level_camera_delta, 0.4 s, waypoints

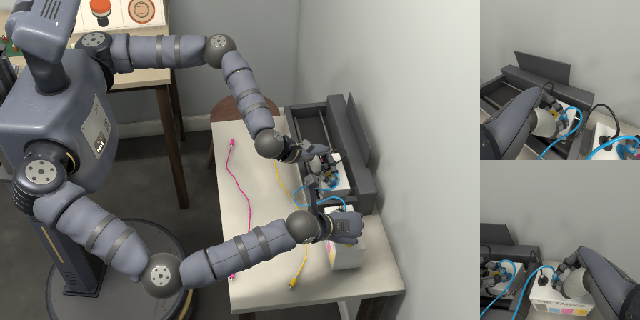R 228 1072 726, 10 81 58, 99 -5 -10, 1, tips 18 35 125, 19 58 127, 7 45 63, -10 43 56, -22 42 51. L 209 1074 859, 47 81 -36, -62 1 -78, 0, tips 17 -37 125, 19 -59 126, 6 -45 63, -10 -43 56, -22 -42 51. Base. Camera 1190, -2 76 65, 100 3 0

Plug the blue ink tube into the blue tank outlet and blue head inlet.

R501501500500500500508t500494499i500506499m500500502r500499501l500499502 L501502501500500501507t500506500i500494500m500500502r500501501l501501501 B500500500
